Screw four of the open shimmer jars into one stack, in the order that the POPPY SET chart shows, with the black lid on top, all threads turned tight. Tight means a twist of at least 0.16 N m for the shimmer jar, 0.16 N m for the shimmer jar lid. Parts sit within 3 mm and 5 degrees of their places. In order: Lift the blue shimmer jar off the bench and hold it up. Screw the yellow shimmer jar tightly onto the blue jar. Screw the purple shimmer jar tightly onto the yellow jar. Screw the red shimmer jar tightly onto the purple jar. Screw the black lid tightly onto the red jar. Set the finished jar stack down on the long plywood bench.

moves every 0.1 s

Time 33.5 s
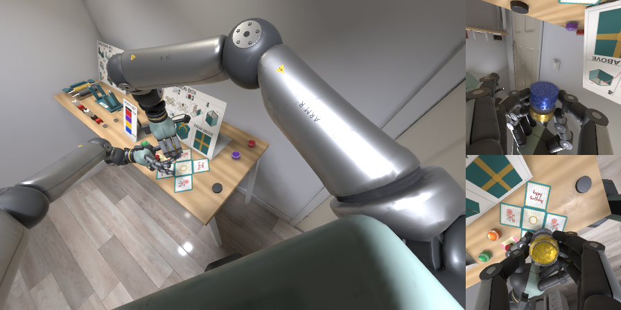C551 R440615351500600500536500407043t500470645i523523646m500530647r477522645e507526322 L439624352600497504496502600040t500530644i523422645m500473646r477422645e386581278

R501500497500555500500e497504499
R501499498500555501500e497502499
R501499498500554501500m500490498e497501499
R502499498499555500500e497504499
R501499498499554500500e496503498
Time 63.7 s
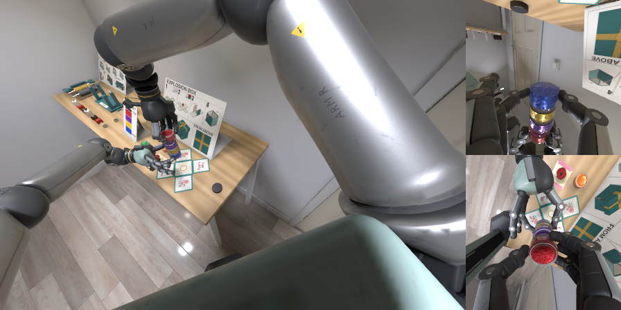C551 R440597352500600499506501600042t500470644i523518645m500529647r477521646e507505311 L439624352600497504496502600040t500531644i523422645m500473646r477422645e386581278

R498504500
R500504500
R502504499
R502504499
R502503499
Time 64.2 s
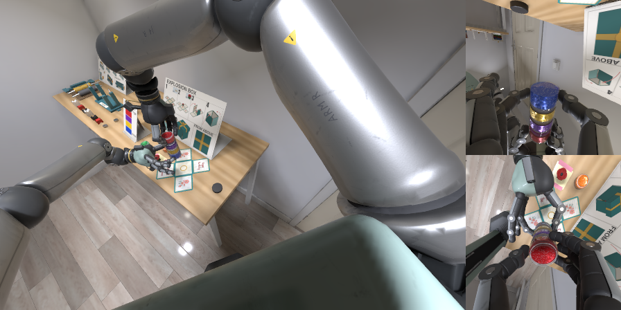C551 R439600352500600499506501600042t500470644i523518645m500529647r477521646e506507311 L439624352600497504496502600040t500531644i523422645m500473646r477422645e386581278

hold
R502500499
hold
R502500499
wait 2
R502500499500523500500
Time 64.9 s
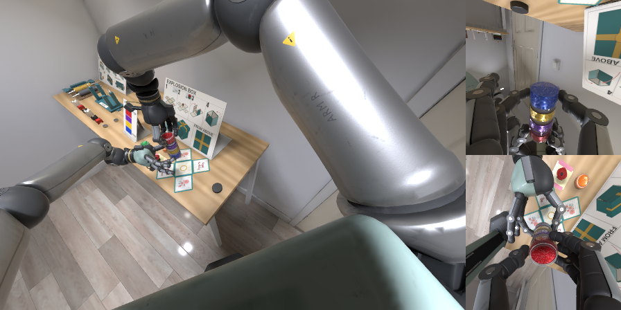C551 R439601352500600499510501600042t500470644i523518645m500529647r477521646e506507311 L439624352600497504496502600040t500531644i523422645m500473646r477422645e386581278

R502500499500547500500
R503500500500556500500
R503500500500555500500
R503500499500556500500i500497499m500485497
R503500498499556500500
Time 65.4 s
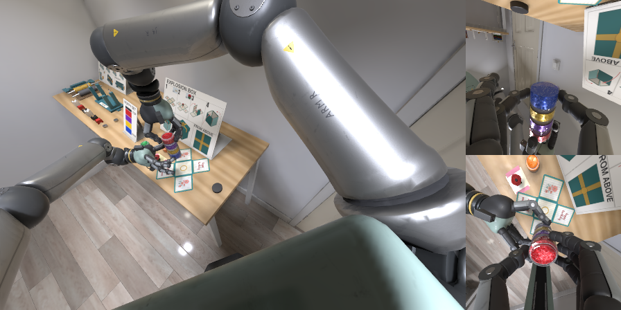C551 R440601352500600500591500542042t500470644i523518645m500529647r477521646e507513316 L439624352600497504496502600040t500531644i523422645m500473646r477422645e386581278

R503500498499557501500
R503500498500555500500e499509504 Lt500467486m500549473
R503500498500556500500e498503500
R502500497500556500500e498502499
R502500497500557500500e498502499
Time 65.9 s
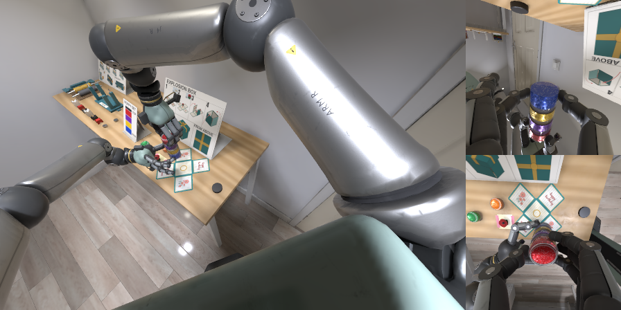C551 R440601352500600500581500442042t500469644i523518645m500529647r477521646e508516319 L439624352600497504496502600040t500531644i523422645m500473646r477422645e386581278

R502500498500555501500e498500499
R502500498500556501500e498502500
R502500498499556501500e497503500
R501500498499557501500e496503499
R501500498500556500500e495503498
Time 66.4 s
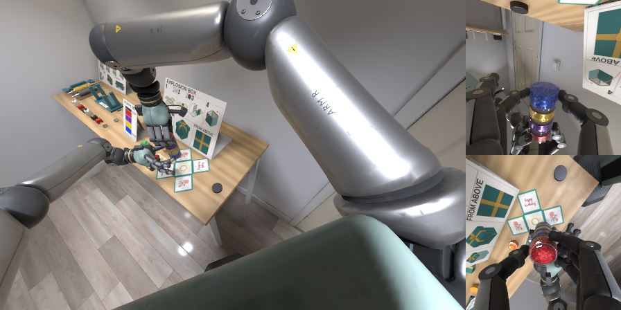C551 R440601351500600500491500400042t500469644i523517645m500529647r477521646e508516319 L439624352600497504496502600040t500531644i523422645m500473646r477422645e386581278

R501500498500556500500e495502498
R501500498500557500500e495503498
R501500499500556500500e495503497
R501500499500557501500e495504499
R501500499500556501500e495503499
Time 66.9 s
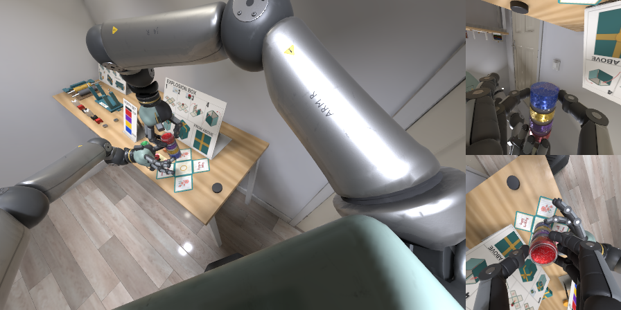C551 R440601351500600500409500458042t500469644i523517645m500529647r477521646e507516318 L439624352600496504496502600040t500531644i523422645m500473646r477422645e386581278

R502500499500557500500e495505499
R502499499500557500500e494504498
R501500500500557500500e495503497
R501500500500556501500e496503499
R502499500500555501500e496502499
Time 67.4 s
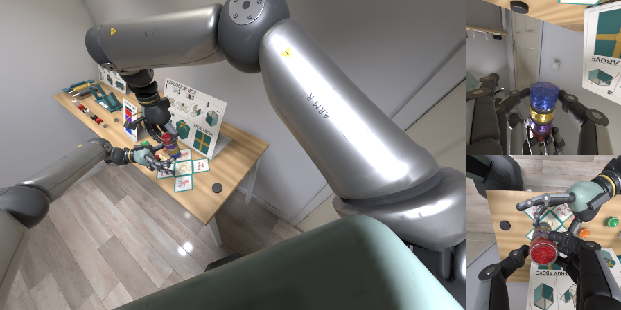C551 R439601352501600500419500559042t500469644i523517645m500529647r477521646e506516317 L439624352600496504496502600040t500531644i523422645m500473646r477422645e386581278

R502500500500546500500
R502500499500535500500e496508501
R502500499500520500500
hold
hold
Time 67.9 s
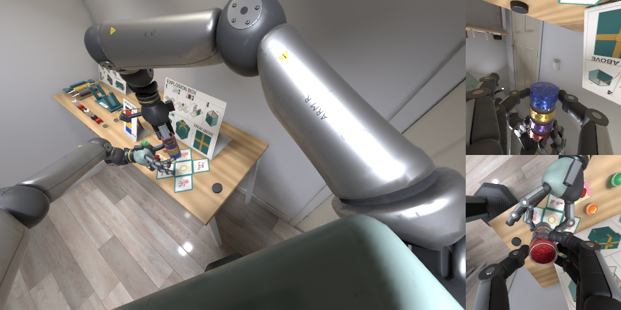C551 R439601352501600500451501587042t500469644i523517645m500529647r477521646e506518318 L439624352600497504496502600040t500531644i523422645m500473646r477422645e386581278

Rt500509499i500499500m500489498r500496499
R502500499500499501500t500503500m500496500r500499500
R502500499500498501500t500499500i500501500m500501500r500501500
R503500499500498500500
Ri500501500m500501500r500501500
R502499498500495500500t500499500i500502500m500501500r500502500
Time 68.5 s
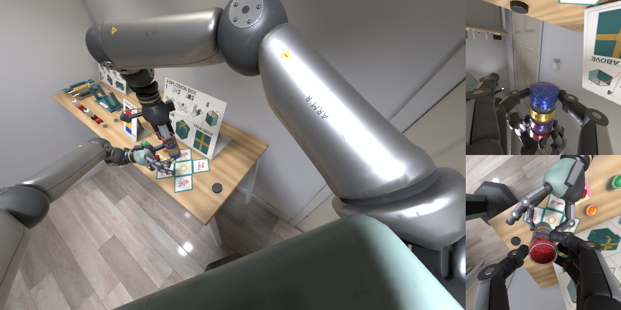C551 R439601352501600500449501586046t500467645i523518645m500531647r477522646e506518318 L439624352600497504496502600040t500531644i523422645m500473646r477422645e386581278

R502499499500477500500t500497500i500504500m500503500r500504500
R502500499501459501500t500493500i500512501m500507500r500511500
R502499499501448501500t500490500i500516502r500513501e499488493
R502498499500445500500t500494500i500513501m500504499
R502498498500444500500t500498500
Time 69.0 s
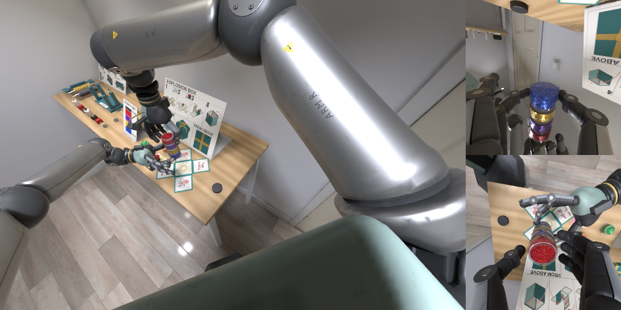C551 R439601352500600500404500529060t500460645i523533646m500537647r477534647e507512315 L439624352600497504496502600040t500531644i523422645m500473646r477422645e386581278

R501499498500444500500t500502500i500504500r500502500e498496495
R502500498500443500500e497500498
R502500499500444500500e498503500
R502499499500445500500e498504500
R502499498500445500500e497503499
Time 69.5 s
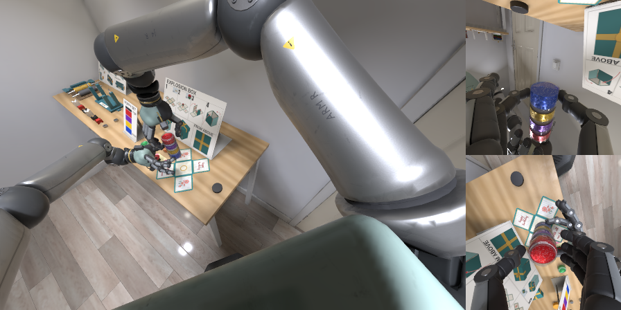C551 R440602352500600499427500431058t500461645i523536646m500537646r477536647e507511314 L439624352600497504496502600040t500531644i523422645m500473646r477422645e386581278

R502499498501444500500m500499500e497502499
R502499498501444500500e497502499
R502499499500444500500e497503500
R503499499500444500500e497503500
R503500499501443500500e498502500
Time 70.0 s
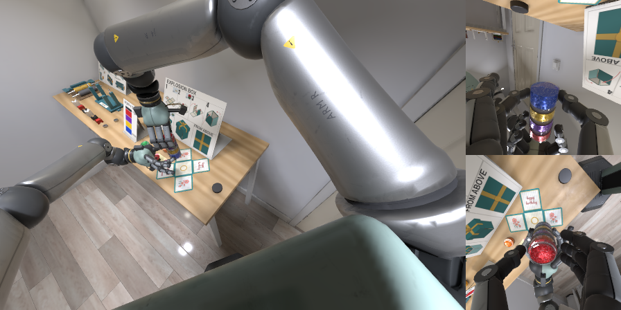C551 R440601352501600500523499403058t500461645i523536646m500536646r477536647e507510314 L439624352600497504496502600040t500531644i523422645m500473646r477422645e386581278

R502500499501443500500e497503500
R502499499500444500500e497503500
R502499499500446500500e497503500
R502499499501453500500e498503500
R502499499501465500500
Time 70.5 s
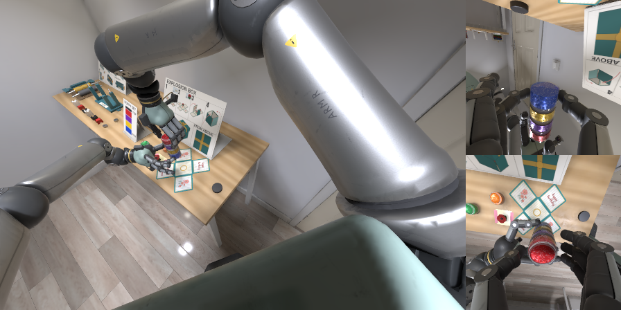C551 R440601352500600500594500467058t500461645i523536646m500536646r477536647e507510314 L439624352600497504496502600040t500531644i523422645m500473646r477422645e386581278

R502499499500480500500e497503500
hold
hold
hold
Rt500502500i500498500m500499500r500498500
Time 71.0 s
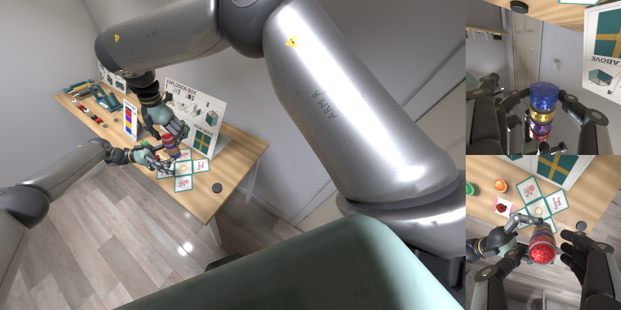C551 R440602352500600500599500484058t500461645i523536646m500536646r477536647e507510314 L439624352600497504496502600040t500531644i523422645m500473646r477422645e386581278

R502499499500502500500t500505500i500495500m500495500r500495500
Rt500508500i500492500m500492500r500491500
R502499499500505500500t500511500i500489500m500489500r500489500
R502500499500524500500t500502500i500499500m500499500r500499500
R502500498500544500500t500506499i500498500m500498500r500498499
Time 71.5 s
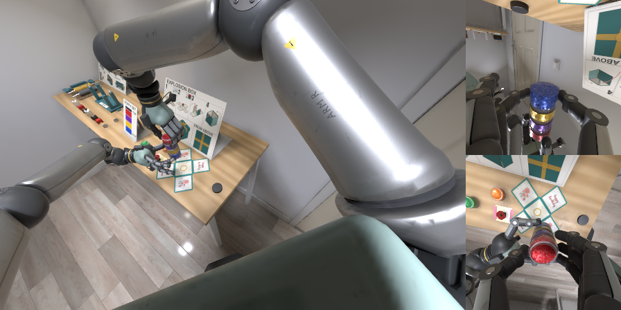C551 R440602352501600500591499459046t500468645i523528647m500531647r477528647e507511315 L439624352600497504496502600040t500531644i523422645m500473646r477422645e386581278

R502500498500555500500t500511497i500497499m500494499r500497499
R502500499500557500500t500515496i500494498m500491498r500493498
R502500499500558501500e496514506
R502499498500558501500t500514497i500494499m500487498r500494499e497508503
R501499498500559500500t500514496i500494499m500485497e495505499
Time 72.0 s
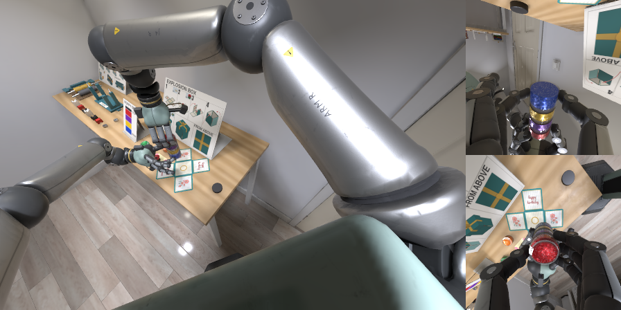C551 R440602352500600500508500400042t500471644i523524645m500531647r477521645e507517318 L439624352600497504496502600040t500531644i523422645m500473646r477422645e386581278

R501499498499558500500r500496499e494504498
R501500498499558500500t500515496m500485497r500497500e496503498
R502500498500558500500e498502499
R502499499500558500500r500498500e498502499
R502499499500558501500e497502500
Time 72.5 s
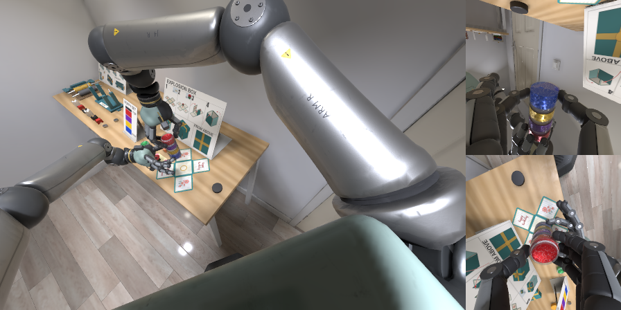C551 R440602352500600499416500446042t500471644i523523645m500531647r477520645e507517318 L439624352600497504496501600040t500530644i523422645m500473646r477422645e386581278

R502499499500558500500e497503499
R502499499500558500500e498506501
R502500499500559500500e498505501
R502500499500559501500e500502501
R502499499500558501500e499501500
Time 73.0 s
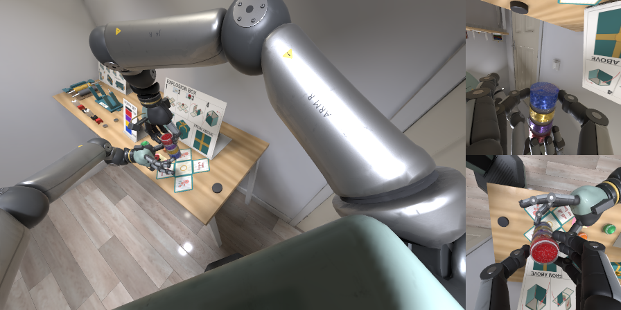C551 R440602352500600500413500550042t500472644i523523645m500531647r477520645e507518319 L439624352600496504496502600040t500531644i523422645m500473646r477422645e386581278

R502499499500556501500e497503500
R502499499500547500500e497504499
R502500500500536500500
R502499500500521500500
hold
